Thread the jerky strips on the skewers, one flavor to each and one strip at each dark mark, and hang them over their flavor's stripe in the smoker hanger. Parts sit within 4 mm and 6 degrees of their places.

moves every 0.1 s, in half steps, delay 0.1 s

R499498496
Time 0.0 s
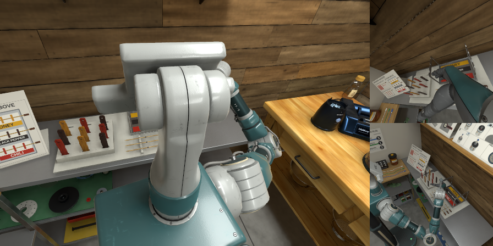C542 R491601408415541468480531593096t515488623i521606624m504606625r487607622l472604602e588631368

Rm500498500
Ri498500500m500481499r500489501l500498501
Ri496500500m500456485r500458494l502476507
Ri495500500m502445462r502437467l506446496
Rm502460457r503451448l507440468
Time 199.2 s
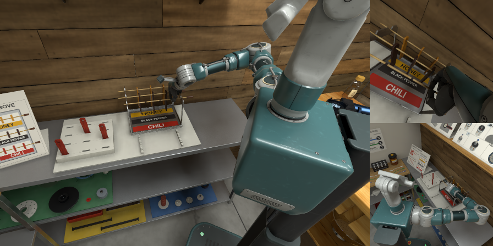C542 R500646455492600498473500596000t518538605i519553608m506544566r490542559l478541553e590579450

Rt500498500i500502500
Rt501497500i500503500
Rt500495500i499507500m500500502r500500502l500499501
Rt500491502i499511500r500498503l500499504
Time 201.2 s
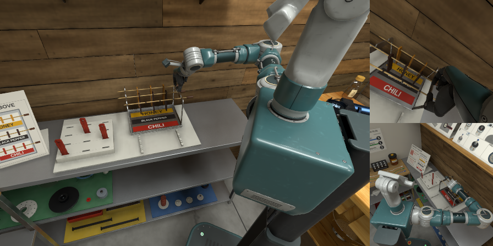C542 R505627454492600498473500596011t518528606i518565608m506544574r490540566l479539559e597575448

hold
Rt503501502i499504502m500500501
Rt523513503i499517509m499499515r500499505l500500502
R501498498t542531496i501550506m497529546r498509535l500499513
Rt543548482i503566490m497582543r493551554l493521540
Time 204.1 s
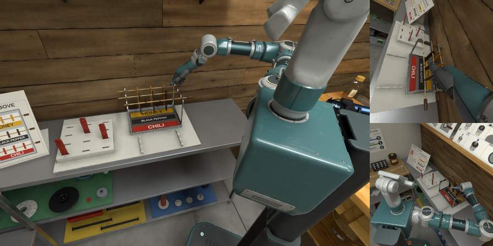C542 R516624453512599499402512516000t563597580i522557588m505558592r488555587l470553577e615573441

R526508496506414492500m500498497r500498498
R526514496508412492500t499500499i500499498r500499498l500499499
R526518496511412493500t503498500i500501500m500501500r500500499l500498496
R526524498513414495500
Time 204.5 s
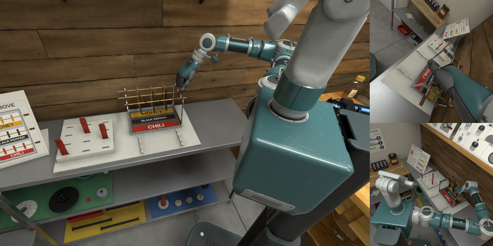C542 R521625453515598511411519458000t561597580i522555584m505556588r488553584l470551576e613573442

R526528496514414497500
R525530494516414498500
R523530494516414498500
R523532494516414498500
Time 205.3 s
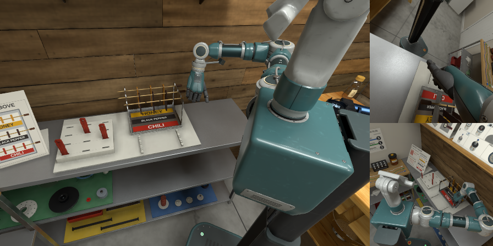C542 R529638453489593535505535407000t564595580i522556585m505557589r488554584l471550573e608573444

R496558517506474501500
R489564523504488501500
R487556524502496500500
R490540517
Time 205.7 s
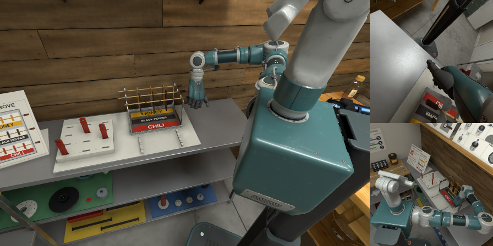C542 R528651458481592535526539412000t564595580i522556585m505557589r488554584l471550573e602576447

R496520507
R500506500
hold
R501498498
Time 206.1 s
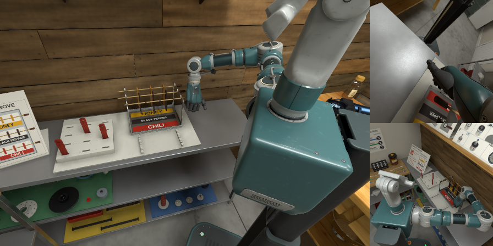C542 R527655459481592535526539412000t564595580i522556585m505557589r488554584l471550573e600576447

hold
R500500500
R499504502
R498510509
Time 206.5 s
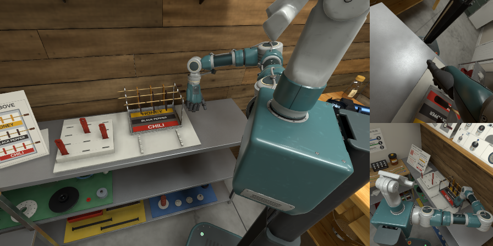C542 R527656460481592535526539412000t564595580i522556585m505557589r488554584l471550573e600576447

R496518517
R494518524
R494512524
R494502524
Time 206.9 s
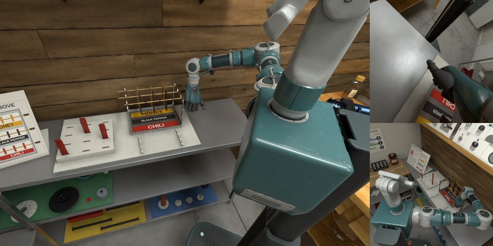C542 R526659464482592535526539412000t564595580i522556585m505557589r488554584l471550573e598577448

R495494522500500502500
R495488520
R496486515
R498488509
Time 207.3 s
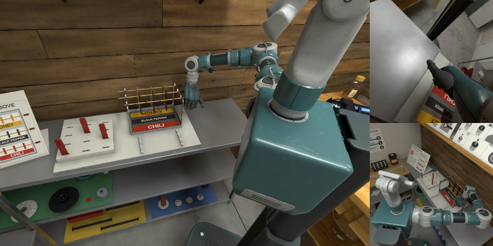C542 R524658469481592535526539412000t564595580i522556585m505557589r488554584l471550573e596578448

R499492502
R500496500
hold
hold
Ri500497494m500497494r500497494l500498495
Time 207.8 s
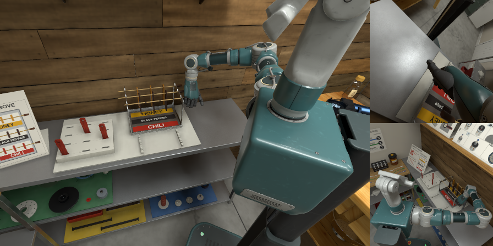C542 R524657470481592535526539412000t564595580i522556585m505557589r488554584l471550573e595578448

Ri500494489m500494488r500494489l500496491
Ri500494489m500494488r500494488l500496491
Ri500495489m500494488r500495488l500497491
Ri500500501m500500501r500500501l500500501
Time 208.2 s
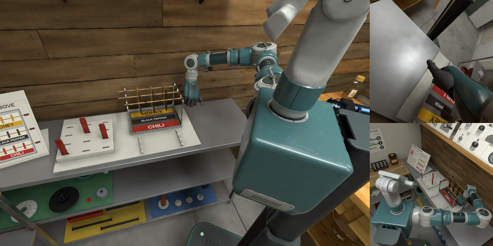C542 R524657470481592535526539412000t564595580i522551575m505552578r488548574l471546564e595578448

R501498498t499501500i501500500m500501500r500501500l501500500
Rt497502499i500500499m500500499r500500499
Rt495502499i500500499m500500498r500500499l500500499
Rt496502499i500500498m500500498r500500498
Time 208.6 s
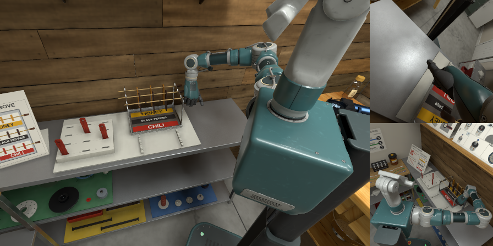C542 R524657470481592535526539412000t563596580i523550572m505551575r488548570l471545562e595578448

Rt495502499i500500498m500500497r500500498l500500499
Rt496502499r500500498
Rt496502499i500500497m500500497r500500497l500500499
Ri500500497m500500497l500500499
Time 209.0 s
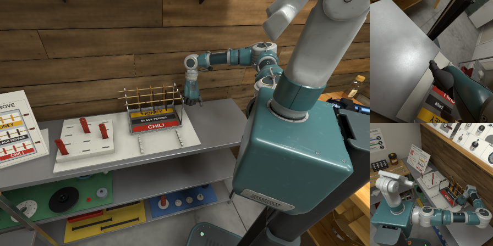C542 R524657470481592535526539412000t557599578i522549569m505550571r488547568l471545561e595578448

Rt498501500i500500497m500500497r500500497l500500499
Ri500500497m500500497r500500497l500500499
Ri500500497m500500497l500500499
Ri500500497m500500497r500500498
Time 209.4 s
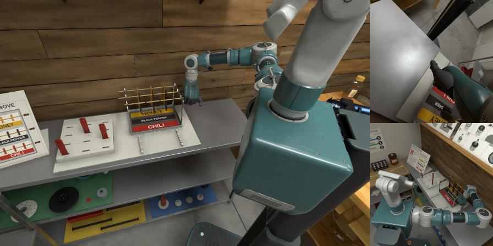C542 R524657470481592535526539412000t555600578i523550564m505550567r488547563l471545560e595578448

Ri500500497m500500497r500500498l500500499
Rm500500497r500500498
Ri500501497m500501497r500500498l500500499
Ri500501497m500501497r500500498
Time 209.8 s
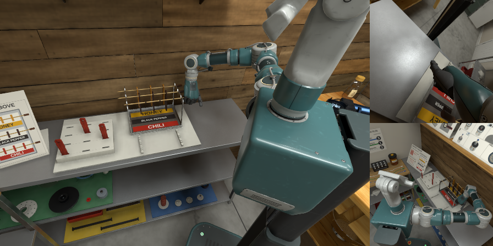C542 R524657470481592535526539412000t554600578i523549562m505550564r488547561l471545559e595578448

Rr500500498l500500499
Ri501501497m500501497r500501498
Ri501501497m500501497r500501498l500500499
Rr500501498
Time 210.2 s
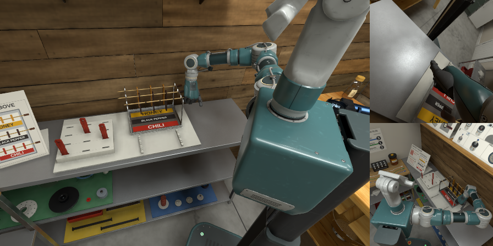C542 R524657470481592535526539412000t554600578i523549560m505549562r488547560l471546558e595578448

Ri500501497m500501497r500501498l500500499
Ri500501497m500501497r500501498
Ri500501497m500501497r500501498
R501496498i500501497m500501497r499501498l500500499
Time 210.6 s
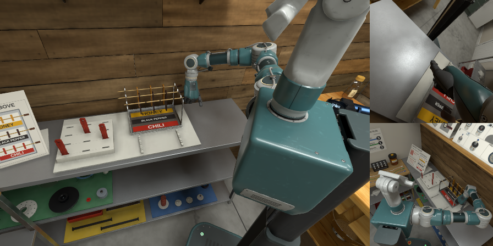C542 R524657470481592535526539412000t554600578i523547558m505548561r488546558l471546557e595578448

R501494498m500501497r499501498
R501490498m500501497r500501498
R501486498m500501497r500501497l500500499
R501484498m500501497
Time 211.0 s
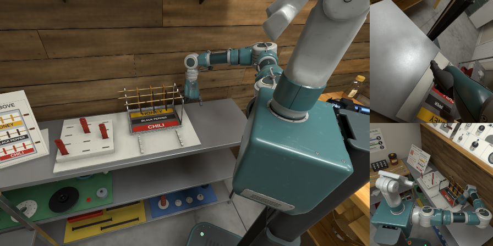C542 R524656470481592535526539412000t554600578i523547556m505547558r488546557l471546556e595578448

R501480496m500501497
R501474494m500501497r500501497l499500499
R502466493m500501497
R502462493m500501497
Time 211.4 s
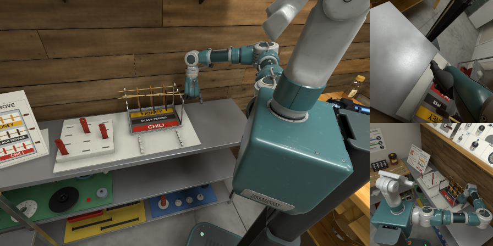C542 R524652470481592535526539412000t554600578i523547556m505546556r488545555l471546555e596577448

R502460493m500501497r500501497l500500499
R502468493
R502478493m500502498
R501490496r500501498l500500499
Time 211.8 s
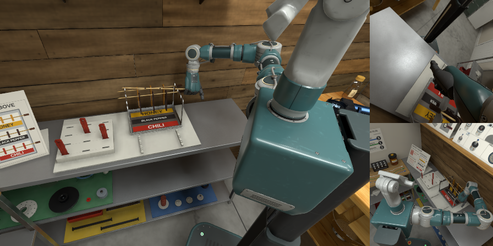C542 R524645469481592535526539412000t554600578i523547556m505545554r488544553l470546554e598576448

Rr500501498
Rr500501498
R501498498r500501498l500500499
Rr499501498
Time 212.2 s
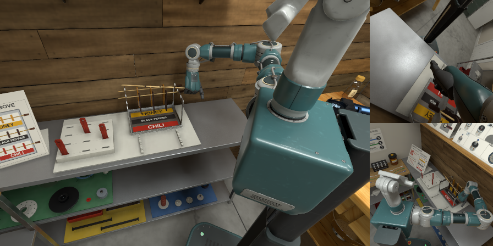C542 R524644469481592535526539412000t554600578i523547556m505545553r488543552l470545553e598576448

Rr499501498
Rr500501498l500500499
R503498497r500501498
Rr500501498
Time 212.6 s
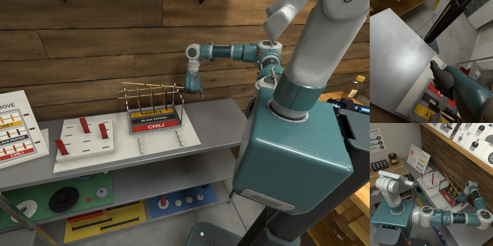C542 R524644469481592535526539412000t554600578i523547556m505545553r488543550l470545553e598576448

Rr500501498l500500499
Rr500501498
Rr500501498
R500500490497500497500r500501498
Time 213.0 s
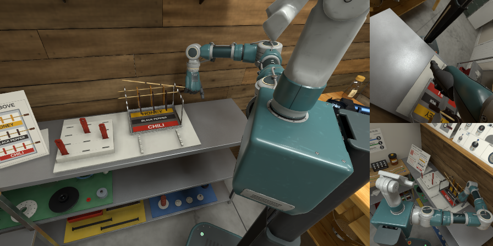C542 R525644469481592535526539412000t554600578i523547556m505545553r488542549l470545552e599576448

R498502474494502493500l500500499
R494506448487504487500r500501498
R490508418479508480500
R484510393472512476500r500502498
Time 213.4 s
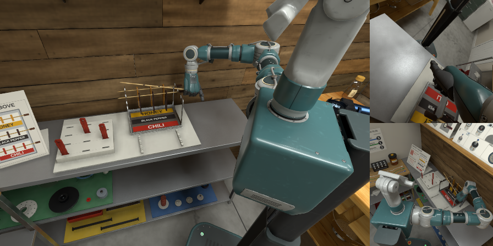C542 R524645462488595529526531409000t554600578i523547556m505545553r488542548l471544551e597577448

R481510379472516478500l500500499
R477512370473522484500
R472514361477530489500
R462518353481536496500
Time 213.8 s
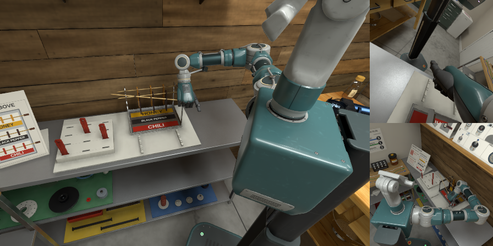C542 R520648437504599511517511402000t554600578i523547556m505545553r488542547l471544550e589580450

R453520347486542501500l500501499e476514502
R442518343487546505500e467516502
R429516344487548505500e451522502
R418514347487548507500e434528499
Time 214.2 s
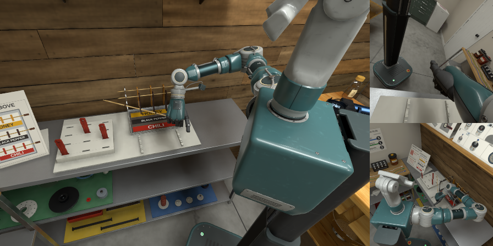C542 R509652406505600500487501401000t554600578i523547556m505545553r488542547l471544550e583583450

R406510350489548507500
R393506355489548507500
R384504359487548507500
R373500368488546509500e372536463
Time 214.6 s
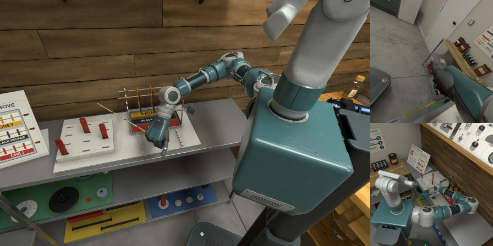C542 R489654376502600492456493411000t554600578i523547556m505545553r488542547l471544550e565590449

R367498376490546509500
R371502393492542508500
R385512417491536506500
R413526447493524506500
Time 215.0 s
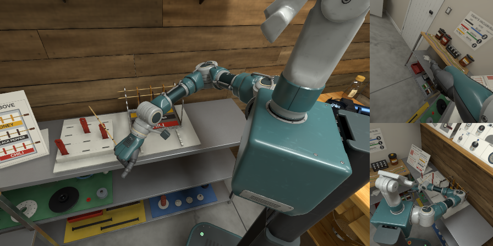C542 R463655352495599485432486428000t554600578i523547556m505545553r488542547l471544550e538598439

R442542473497514505500
R467544490
R481536496
R491522498
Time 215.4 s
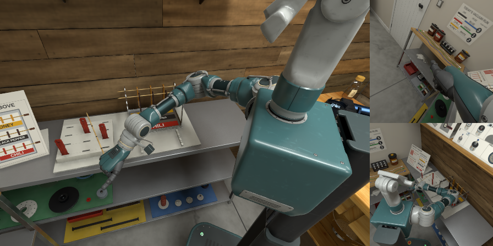C542 R452663347493598483426483435000t554600578i523547556m505545553r488542547l471544550e529606431

hold
hold
hold
hold
R500500498
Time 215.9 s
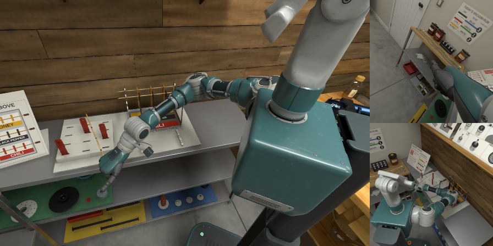C542 R451665347492598484426483435000t554600578i523547556m505545553r488542547l471544550e529607430

hold
R500500498
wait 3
R501502496
R503504495
R502510493498496499500
R504516491
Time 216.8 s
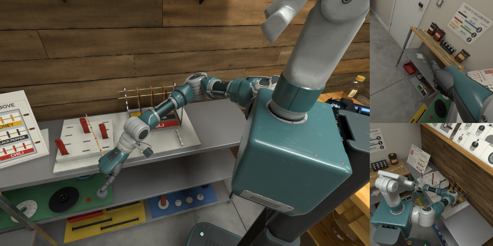C542 R451665347492598484426483435000t554600578i523547556m505545553r488542547l471544550e529607429

R502524491498496499500
R501528494500496498500
R497530497
R494528501
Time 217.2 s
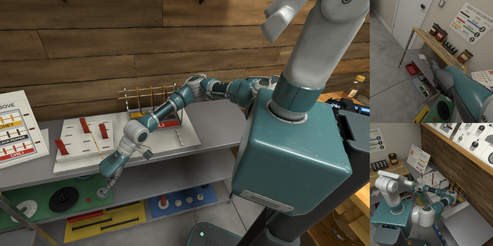C542 R452670346494598482428483433000t554600578i523547556m505545553r488542547l471544550e528609428

R491520506e495498495
R488508509
R489502507
R495502503
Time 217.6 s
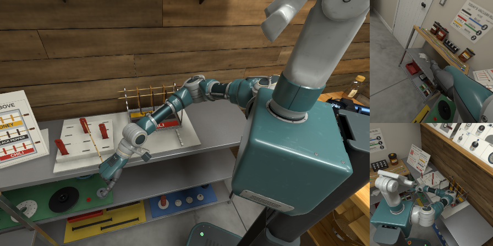C542 R450674347494598482428483433000t554600578i523547556m505545553r488542547l471544550e527609427

hold
hold
R501498498
hold
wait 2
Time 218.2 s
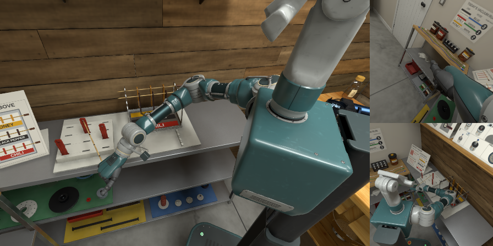C542 R449674348494598482428483433000t554600578i523547556m505545553r488542547l471544550e527609427

R500498500
R499498502
R497498505
R495500505
R494500508
